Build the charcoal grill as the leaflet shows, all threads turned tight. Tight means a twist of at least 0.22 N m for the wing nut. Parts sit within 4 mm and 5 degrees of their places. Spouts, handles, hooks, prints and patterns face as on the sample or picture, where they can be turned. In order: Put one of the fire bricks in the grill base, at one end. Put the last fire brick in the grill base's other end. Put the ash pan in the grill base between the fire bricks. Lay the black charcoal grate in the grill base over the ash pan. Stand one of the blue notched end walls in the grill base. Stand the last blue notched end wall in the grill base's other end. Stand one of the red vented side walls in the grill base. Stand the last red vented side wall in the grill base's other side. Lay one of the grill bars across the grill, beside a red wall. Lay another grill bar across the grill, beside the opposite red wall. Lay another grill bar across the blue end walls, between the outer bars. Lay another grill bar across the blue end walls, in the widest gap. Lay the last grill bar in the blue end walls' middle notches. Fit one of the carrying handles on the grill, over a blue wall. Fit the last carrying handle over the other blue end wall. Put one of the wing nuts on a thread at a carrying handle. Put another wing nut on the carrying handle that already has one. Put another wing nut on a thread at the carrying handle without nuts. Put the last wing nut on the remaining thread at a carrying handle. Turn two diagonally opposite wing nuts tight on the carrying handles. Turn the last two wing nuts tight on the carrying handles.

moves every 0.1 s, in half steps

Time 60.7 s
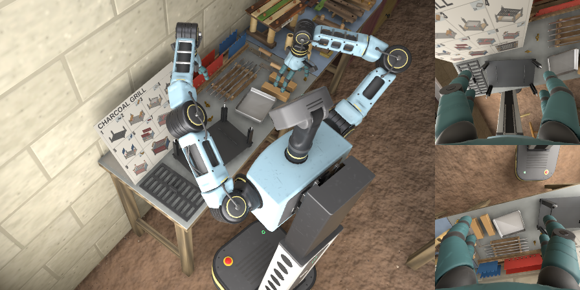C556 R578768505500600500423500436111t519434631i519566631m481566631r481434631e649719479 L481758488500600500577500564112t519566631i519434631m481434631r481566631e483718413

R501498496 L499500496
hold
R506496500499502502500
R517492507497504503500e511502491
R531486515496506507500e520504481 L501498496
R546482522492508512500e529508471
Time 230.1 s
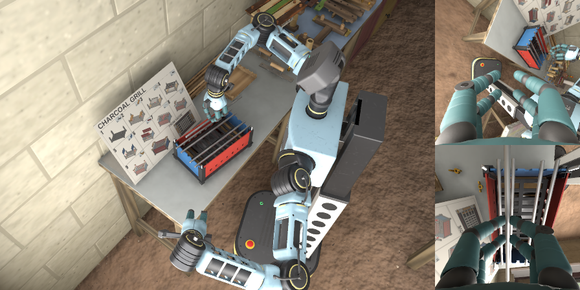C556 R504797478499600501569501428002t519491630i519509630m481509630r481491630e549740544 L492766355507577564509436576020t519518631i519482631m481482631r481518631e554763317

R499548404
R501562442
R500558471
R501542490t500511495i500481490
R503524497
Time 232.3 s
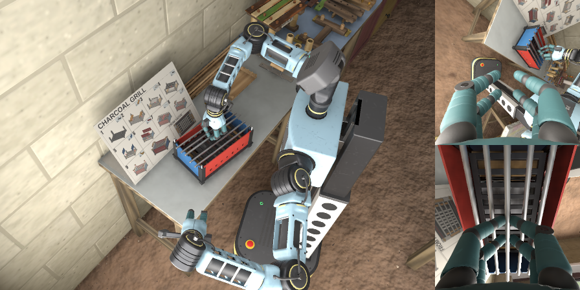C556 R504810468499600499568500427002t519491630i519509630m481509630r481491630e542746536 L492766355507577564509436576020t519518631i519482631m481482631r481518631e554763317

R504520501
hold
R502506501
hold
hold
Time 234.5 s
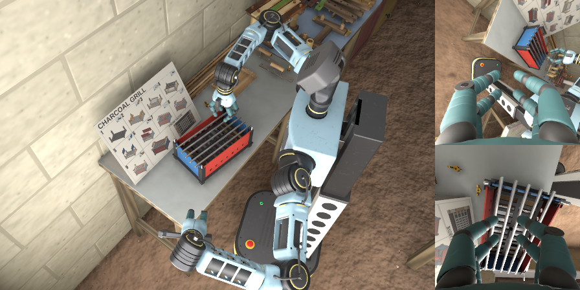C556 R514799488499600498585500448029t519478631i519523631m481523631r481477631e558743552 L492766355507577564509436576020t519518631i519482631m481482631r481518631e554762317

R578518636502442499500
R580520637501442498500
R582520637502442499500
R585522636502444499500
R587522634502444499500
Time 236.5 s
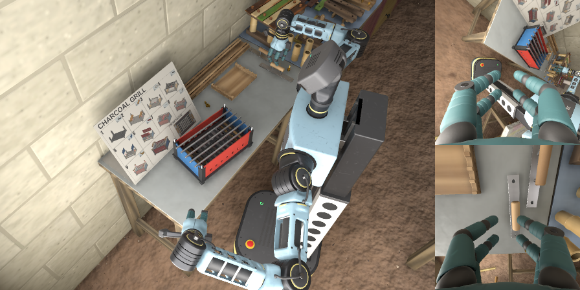C556 R579817584501600499563500578029t519478631i519523631m481523631r481477631e645759547 L492766355507577564509436576020t519518631i519482631m481482631r481518631e554762317

R519540520
hold
hold
hold
hold
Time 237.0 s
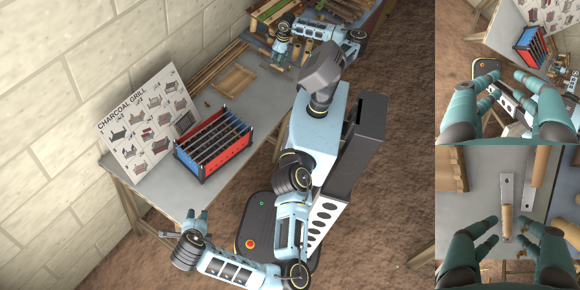C556 R581822586501600500559499581029t519478631i519523631m481523631r481477631e645759547 L492766355507577564509436576020t519518631i519482631m481482631r481518631e554762317

hold
hold
hold
R501502498
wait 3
R501510498
R502520499499500502500
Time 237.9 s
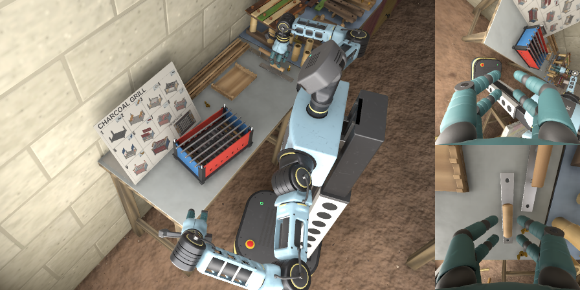C556 R581823586501600500559499581029t519478631i519523631m481523631r481477631e645759547 L492766355507577564509436576020t519518631i519482631m481482631r481518631e554762317

R502532499
R502540499
R502540499e500506500
R502534499
R500522500
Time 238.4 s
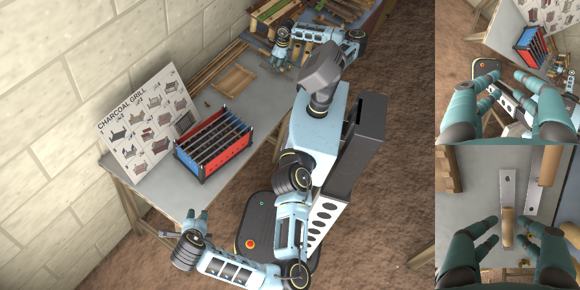C556 R581829586501600500559500581029t519478631i519523631m481523631r481477631e645759547 L492766355507577564509436576020t519518631i519482631m481482631r481518631e554762317

R500512500
hold
hold
hold
Rt500506500i500495500m500495500r500505500
Rt500511500i500489500m500489500r500511500
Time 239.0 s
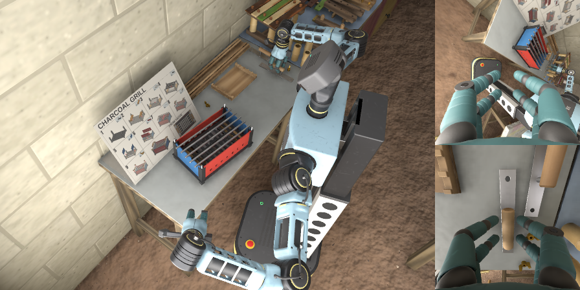C556 R581831586500600500559500581024t519481631i519521631m481521631r481479631e645760547 L492766355507577564509436576020t519518631i519482631m481482631r481518631e554762317

Rt500507500
Rt500505500i500496500m500496500r500504500
Rt500506498i500492497m500493498r500507498
Rt500518492i500475488m500476488r500524488
R502498501t500527485i500462476m500463477r500537477
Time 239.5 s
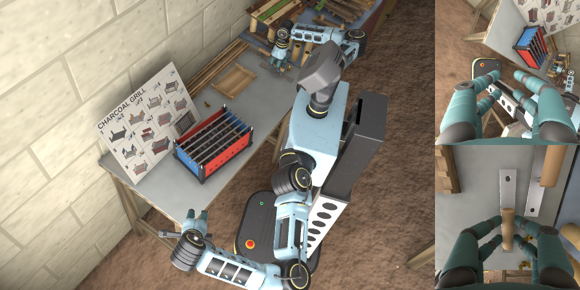C556 R581831586500600500559500581014t519486631i519516631m481516631r481485631e645760547 L492766355507577564509436576020t519518631i519482631m481482631r481518631e554762317

R502488501t500526485i500462475m500463476r500537476
R499472498r500535477
R486452483i500461474m500463475r500536476
R468434468500502500500t500526485i500460473m500462474r500537475
R446430444500504500500i500460472m500461473r500537474e488500511
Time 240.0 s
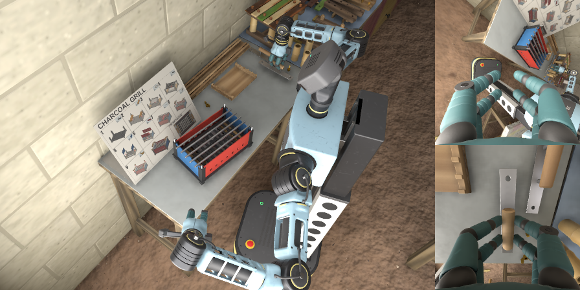C556 R578823583500600500560500580012t519487630i519516631m481515631r481486630e645759547 L492766356507577564509436576020t519518631i519482631m481482631r481518631e554762317

R425434423500506500500e477500522
R412442409500506500500e466498531
R408448402500508500500e451496540
R408452395e443494544
R411454392498508499500e434490547
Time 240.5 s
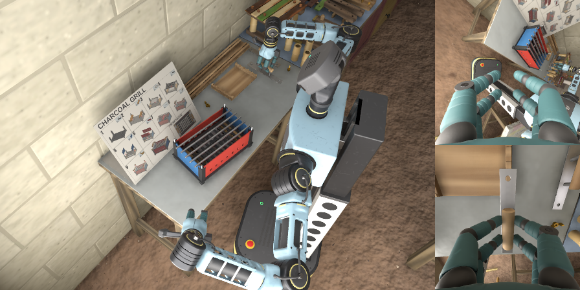C556 R562813566500600501563499578012t519487630i519516631m481515631r481486630e638759553 L492766355507577564509436576020t519518631i519482631m481482631r481518631e554763317

R415456387e423488548
R420458382498508501500
R423458379499508502500
R428456376499508502500
R433456374
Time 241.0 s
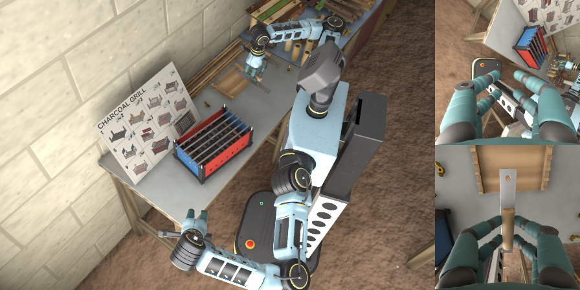C556 R547805543500600501567499574012t519487630i519516631m481515631r481486630e622755561 L492766355507577564509436576020t519518631i519482631m481482631r481518631e554762317

R438458371498506499500
R445458369498506499500
R450458366498508499500e365458512
R455460364498508501500
R459460363
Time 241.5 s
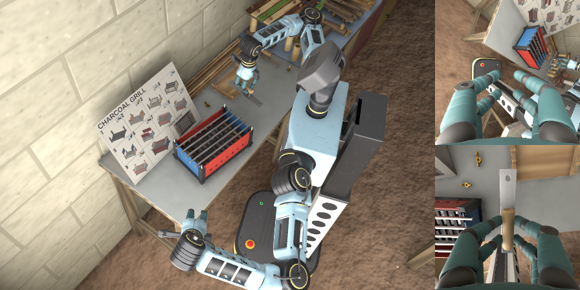C556 R536797518501600501570499571012t519487630i519516631m481515631r481486630e598749566 L492766355507577564509436576020t519518631i519482631m481482631r481518631e554762317

R462462361498506501500
R464466362498506499500
R468478376498506499500
R473494394
R484510428498504501500e431484467
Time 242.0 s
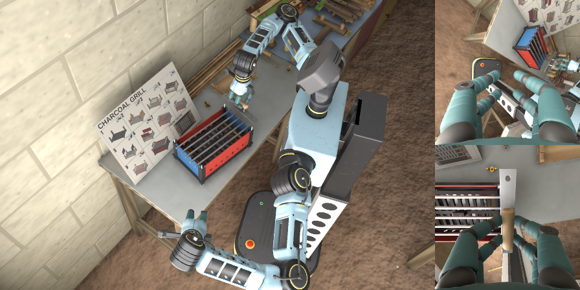C556 R529793494501600501573499569012t519487630i519516631m481515631r481486630e572741559 L492766355507577564509436576020t519518631i519482631m481482631r481518631e554762317

R493518460
R499516483
R502510494
hold
hold
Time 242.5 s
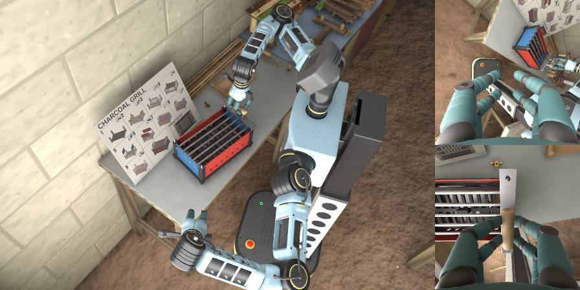C556 R529795491500600500573500568012t519487630i519516631m481515631r481486630e567741557 L492766355507577564509436576020t519518631i519482631m481482631r481518631e554763317

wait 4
R503498503
hold
Rt499525486i500459471m500461472
hold
hold
R504504501501498496500
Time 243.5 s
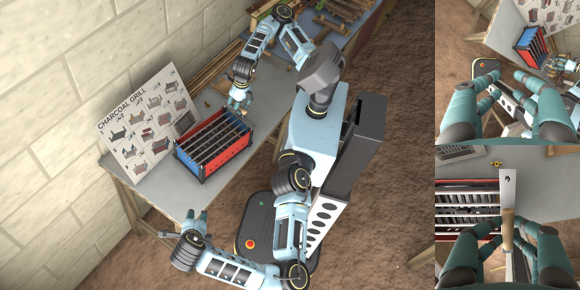C556 R529795491500600500573500568012t518487630i519516631m481515631r481486630e567741557 L492766355507577564509436576020t519518631i519482631m481482631r481518631e554763317

R504512501502496494500
R504518501
R501522502
R501524502
R503524503
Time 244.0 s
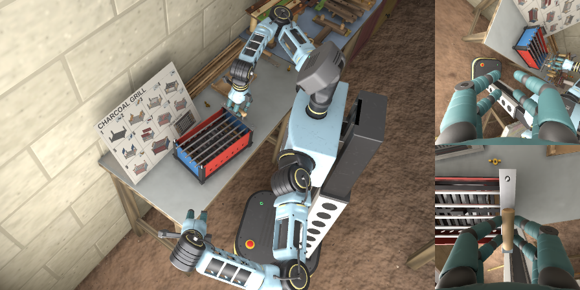C556 R529799491503600501572497569012t518487630i519516631m481515631r481486630e566742557 L492766355507577564509436576020t519518631i519482631m481482631r481518631e554763317

R504524501
R504520501
hold
R502506501
hold
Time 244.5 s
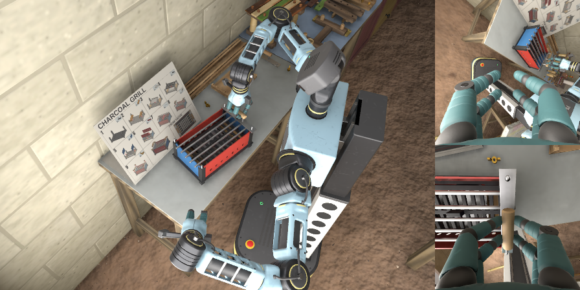C556 R529802491503600501572497569012t518487630i519516631m481515631r481486630e566744557 L492766355507577564509436576020t519518631i519482631m481482631r481518631e554763317

hold
Rt500520490i500467480m500468481r500530482
Rt500507497i500488495m500488495r500511495
Rt500499500i500501500m500501500r500499500
Rt500497500i500503500m500503500r500497500
Rt500496500i500505500m500505500r500496500
Rt500493500i500506500m500507500r500493500
Rm500505500
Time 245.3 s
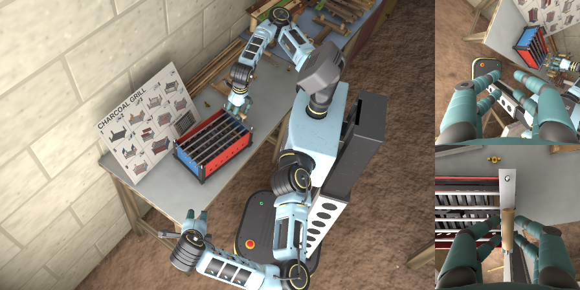C556 R529802491503600501572497569023t518481631i519521631m481521631r481481631e566744557 L492766355507577564509436576020t519518631i519482631m481482631r481518631e554763317

Ri500502500m500502500
hold
R504488501
R504472501
R505446506
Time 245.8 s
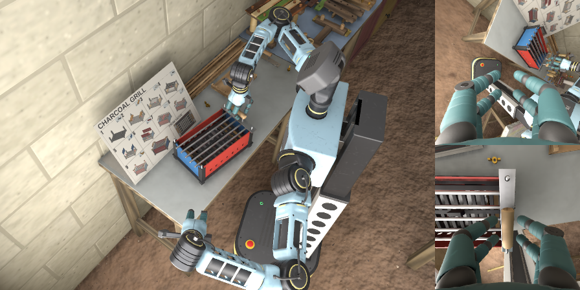C556 R529801491503600501572498569029t518477631i519523631m481523631r481477631e566743557 L492766355507577564509436576020t519518631i519482631m481482631r481518631e554763317

R506424516
R514420544502498501500
R523430576
R533462608500496500500
R540492627e626528540
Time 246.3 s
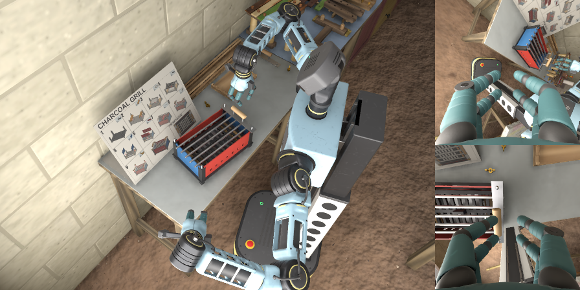C556 R531788500502600501571498570030t518477631i519523631m481523631r481477631e576741561 L492766355507577564509436576020t519518631i519482631m481482631r481518631e554763317

R542518638500496500500e640540535
R544530640
R544536640502496501500
R546536641
R546536639502496501500
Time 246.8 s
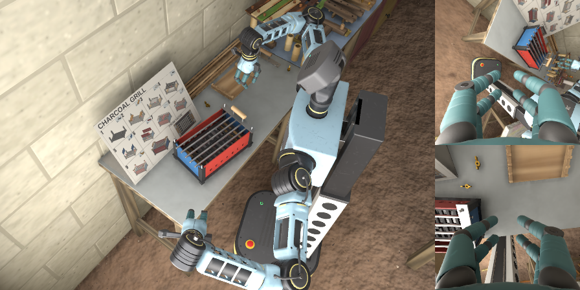C556 R538793526502600500570499572030t518477631i519523631m481523631r481477631e602749566 L492766355507577564509436576020t519518631i519482631m481482631r481518631e554762317

R548536640
R548538640502496501500
R550538640e588526472
R552538641502496501500e575528472
R552538641
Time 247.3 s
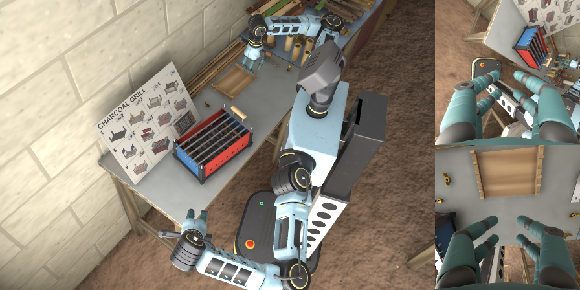C556 R546799553501600500568500573030t518477631i519523631m481523631r481477631e621755562 L492766355507577564509436576020t519518631i519482631m481482631r481518631e554762317

R553538639502496501500
R553540639504496501500
R555540637504496501500
R555540637504496501500
R557538638
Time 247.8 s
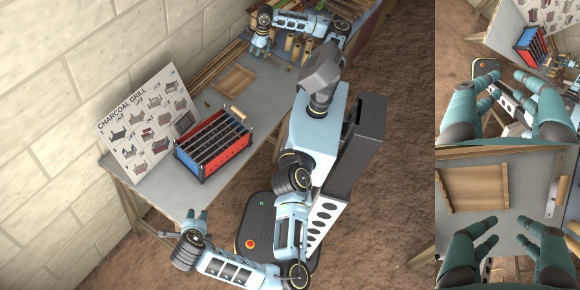C556 R556807579500600500566500575030t518477631i519523631m481523631r481477631e629757558 L492766355507577564509436576020t519518631i519482631m481482631r481518631e554762317

R557538638502496501500e498506499
R558540636
R555542631502496501500
R551548615
R541550594
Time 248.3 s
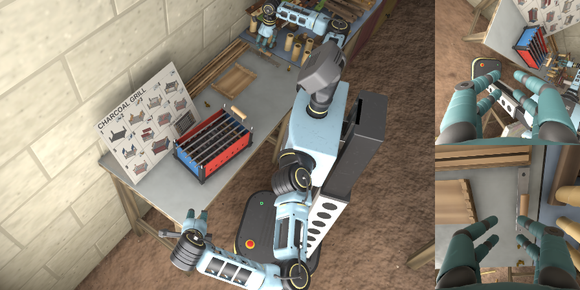C556 R565814605499600499565501576030t518477631i519523631m481523631r481477631e627757559 L492766356507577564509436576020t519518631i519482631m481482631r481518631e554762317

R529548563504498499500
R516540536
R508528515
hold
R502506501
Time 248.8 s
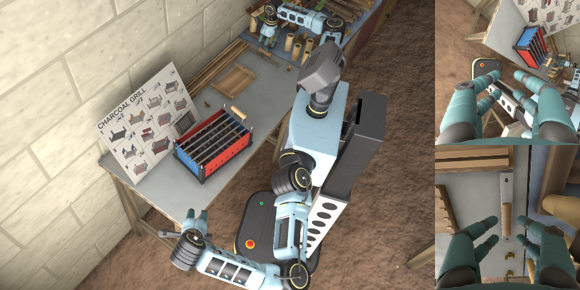C556 R569821613500600500564500577030t518477631i519523631m481523631r481477631e624757561 L492766356507577564509436576020t519518631i519482631m481482631r481518631e554762317

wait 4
R501498498
hold
hold
R501498498
hold
hold
R501510498
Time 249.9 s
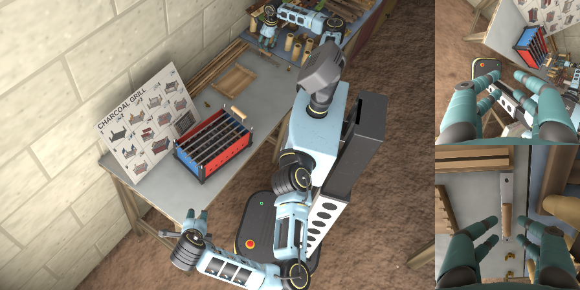C556 R569822612500600501564500577030t518477631i519523631m481523631r481477631e624757561 L492766356507577564509436576020t519518631i519482631m481482631r481518631e554762317

R501520498
R501534498
R501540498
R501540498
R501534498
